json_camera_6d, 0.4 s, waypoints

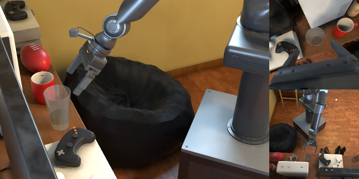R -189 -29 1389, -61 72 33, -27 -58 77, 110. Camera 995, 2 -80 -60
{"arm": {"position": [-0.189, -0.029, 1.389], "rotation": [-0.746, -0.380, -0.547, -0.270, -0.579, 0.770], "gripper": 0.110}}

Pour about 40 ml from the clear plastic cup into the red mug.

{"arm": {"position": [-0.196, -0.020, 1.395], "rotation": [-0.745, -0.379, -0.549, -0.271, -0.580, 0.768], "gripper": 0.100}}
